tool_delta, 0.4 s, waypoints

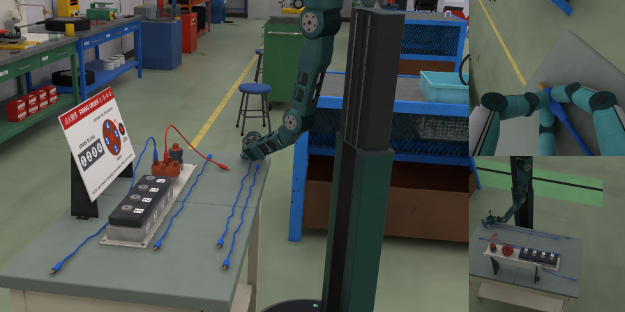R 98 791 2219, 3 64 77, -2 77 -64, 7, tips 0 -5 146, 13 7 150, -13 7 150. Base. Camera 1659, 1 34 94, 100 -3 0

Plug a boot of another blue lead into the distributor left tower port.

R499490491500501501503t500509494i471485478m529485478 B500500500
